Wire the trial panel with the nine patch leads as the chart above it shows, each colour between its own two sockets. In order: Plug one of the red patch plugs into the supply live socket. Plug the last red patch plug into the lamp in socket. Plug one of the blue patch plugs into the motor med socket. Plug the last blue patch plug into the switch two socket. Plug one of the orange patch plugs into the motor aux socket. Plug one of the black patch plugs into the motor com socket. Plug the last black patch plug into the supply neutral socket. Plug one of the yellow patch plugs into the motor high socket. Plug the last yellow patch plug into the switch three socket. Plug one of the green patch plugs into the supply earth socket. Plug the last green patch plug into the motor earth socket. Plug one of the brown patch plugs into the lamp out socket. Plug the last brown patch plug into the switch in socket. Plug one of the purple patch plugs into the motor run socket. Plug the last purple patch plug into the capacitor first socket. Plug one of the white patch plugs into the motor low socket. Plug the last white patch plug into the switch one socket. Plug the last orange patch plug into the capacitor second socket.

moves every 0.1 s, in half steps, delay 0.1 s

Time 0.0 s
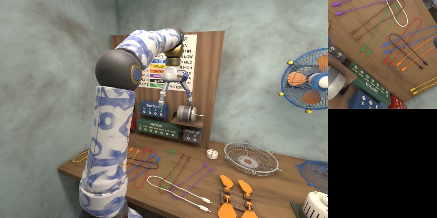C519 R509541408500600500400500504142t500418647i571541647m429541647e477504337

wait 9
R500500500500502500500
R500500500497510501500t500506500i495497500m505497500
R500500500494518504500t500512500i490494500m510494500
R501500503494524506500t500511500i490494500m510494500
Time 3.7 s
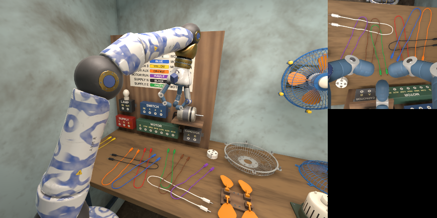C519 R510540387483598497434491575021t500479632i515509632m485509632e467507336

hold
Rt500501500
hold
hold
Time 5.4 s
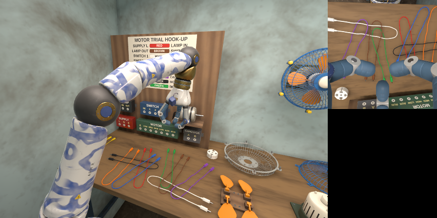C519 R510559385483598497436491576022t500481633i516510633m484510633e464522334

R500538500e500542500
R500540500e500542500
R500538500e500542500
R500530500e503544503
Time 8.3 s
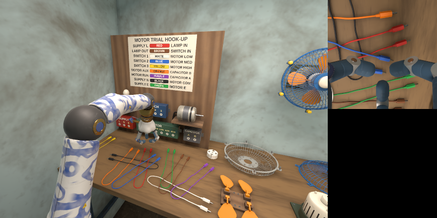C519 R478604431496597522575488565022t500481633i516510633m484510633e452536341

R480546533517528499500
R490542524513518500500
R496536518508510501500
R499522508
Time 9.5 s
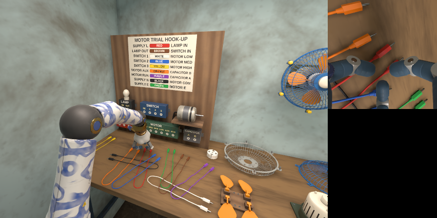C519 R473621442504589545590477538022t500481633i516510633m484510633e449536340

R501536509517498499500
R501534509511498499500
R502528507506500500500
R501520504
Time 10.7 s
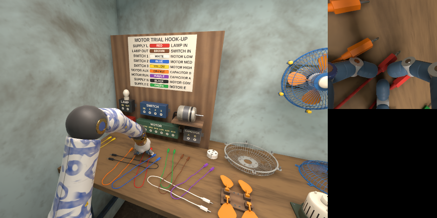C519 R473631445503583556589472536016t500484632i514508633m486509632e452537343

Rt500504500i495498500m504497500
Rt500505500i498499500m504496500
Rt500500499i500500499m504496499
Rm504497500
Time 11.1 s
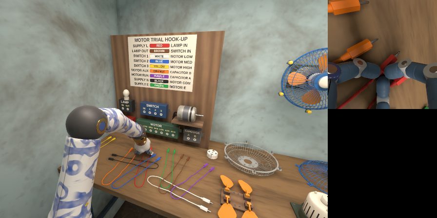C519 R473631446504583556589472536008t500488633i510506633m490507633e452537343

Rm502498500
Rt500504498i497498498m502498498
Rt500506498i494496497m504497496
Rt500506497
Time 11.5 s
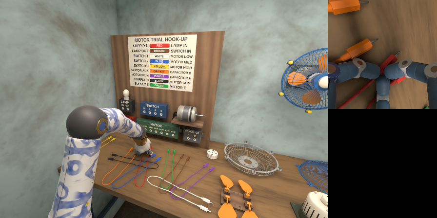C519 R473632446503583556589472536006t500488633i510506632m493505633e452537343

R500500500
R500498500t500505497
R499492502m505495496
R499486502m504496497
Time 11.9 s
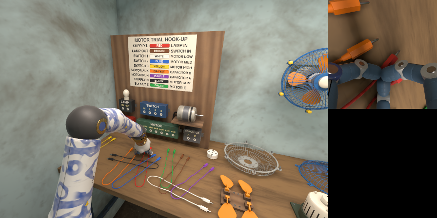C519 R473631446503583556589472536002t500490632i506503630m493506633e452537343

R500480500t500503498i499500500m503496497
R501472498
R500464500
R500462500
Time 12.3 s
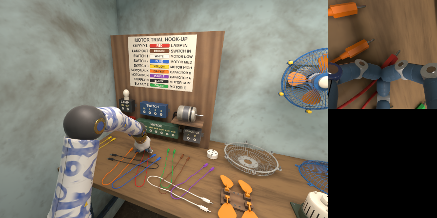C519 R473627446503583556589472536002t500490633i506503630m492506633e451536341

R500474500
hold
hold
hold
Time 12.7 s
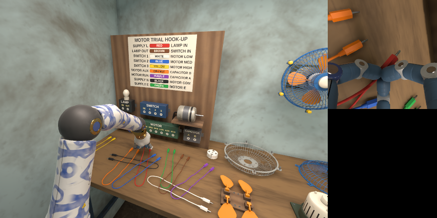C519 R473622446503583556589472536002t500490633i506503630m492506633e450536339

R500476500t500505498i498499499m505495496
R497452501498502499500t500505497m505495495
R490434503496502501500i497499498
R482428509493504502500t500505497m506495495
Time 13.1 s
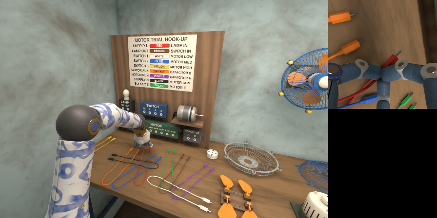C519 R472617446504583556589472536001t500491633i506503630m492506633e449535337

R468418512490506503500
R456416519488508504500
R438422525487510506500
R424432531487512508500t500506496i496498498m507494494
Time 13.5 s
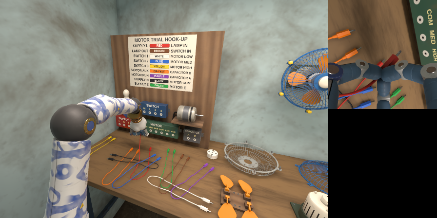C519 R466600448504587550591476534001t500491633i506503630m493507633e447535338

R410450535488514511500i495497497m508493493
R405470537490516509500t500507496
R402490540497518509500
R401506542502518507500i495497497
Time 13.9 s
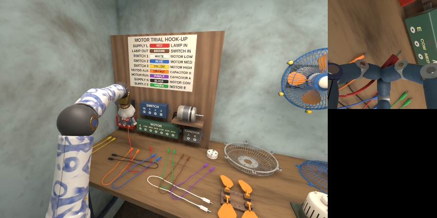C519 R450590454503591542595484528001t500491633i506503630m493507633e443538347

R405522544508518507500t500506496m507493494
R409536545513518505500i496498498m507494494
R416548547516516503500m507493494
R422556549516516501500t500507495i495497497m508493493
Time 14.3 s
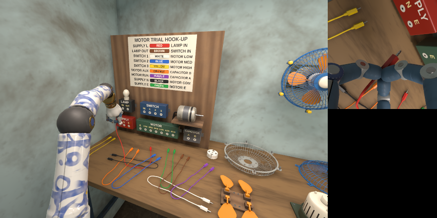C519 R427593464505589545599489512001t500491633i506503630m493507633e436543355

R438558551517514499500i494497496
R450558553520512498500m509493492
R471552554516508497500
R485544550511506498500
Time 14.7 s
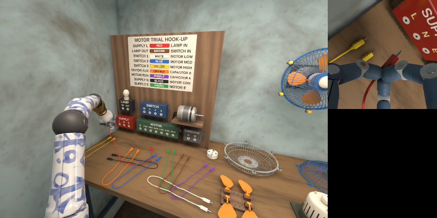C519 R413606475510584554599488500001t500491633i506503630m493507634e427549362

R499534546509504499500
R506524538
R507512522t500506496i495497498m507493494
R504504508503500499500t500505496i497498498m506494494
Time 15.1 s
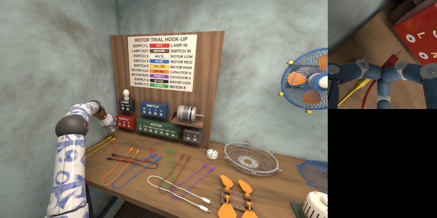C519 R412613485513580558599487496001t500491633i506503630m493507634e423556370

hold
hold
hold
hold
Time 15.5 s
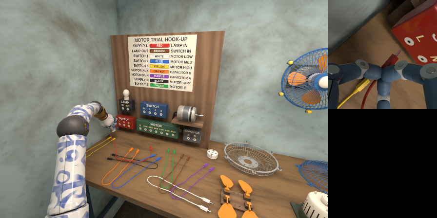C519 R412614486514580559599486496001t500491633i506503630m493507634e423556370

hold
hold
hold
R502500505
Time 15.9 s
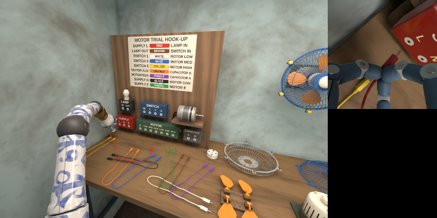C519 R412614486514580559599486496001t500491633i506503630m493507633e423556370

R503500510
R505500510
R507498511
R507498511
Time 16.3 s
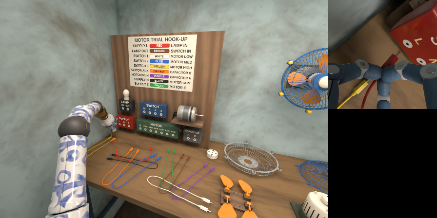C519 R412614488514580559599486496001t500491633i506503630m493507633e423557371

R507502511500502500500
R505500510
R503500510
R503498510
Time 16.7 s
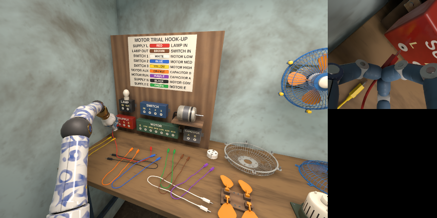C519 R414614490514580559599486495001t500491633i506503630m493507633e424560374

R503498510
R503498510
R504500508
R504500508
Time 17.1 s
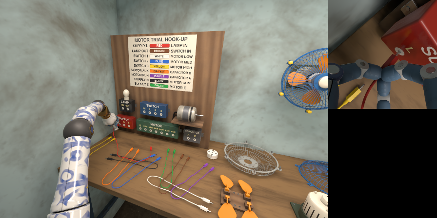C519 R414614492514580559599486495001t500491633i506503630m492506633e424562376

R504500508t500506496i496498498m508494494
Rt500507495i495497497
Rt500508495i494497496m509493492
hold
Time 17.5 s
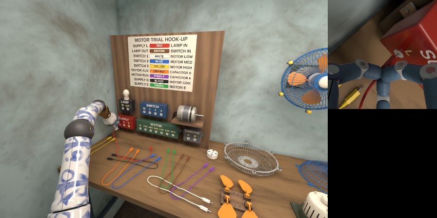C519 R415614493514580559599486495001t500491633i505503630m492506633e424563376

hold
R506502502505500498500t500513491i488493491m516489486
R506502502510502497500t500519484i480489481m524485475
R507502504512502496500t500522480i477487475m527483468
